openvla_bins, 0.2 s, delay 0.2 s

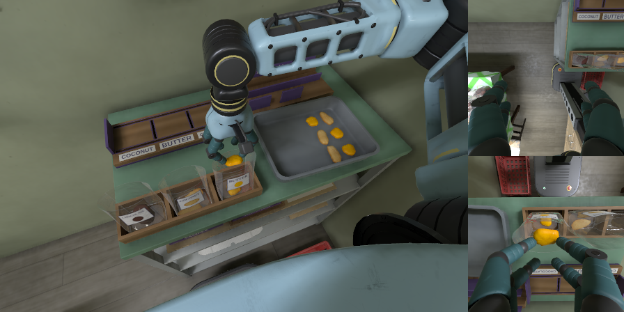R -8 -15 475, 0 54 84, -94 29 -19, 28, tips 18 -22 131, 19 23 131, -19 16 130, -19 -17 130. L -394 37 208, 0 54 84, 94 -29 18, 112, tips 19 66 131, 19 -66 131, -19 -66 131, -19 66 131. Base. Head -20 57. Camera 1416, 0 -54 -84

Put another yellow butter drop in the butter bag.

128 128 128 128 128 128 82 128 125 128 128 133 128 128 132 128 128 124 128 128 128 128 128 128 128 255 128 128 128 128 128 128 128 128 128 128 128 128 128 128 128 128 128
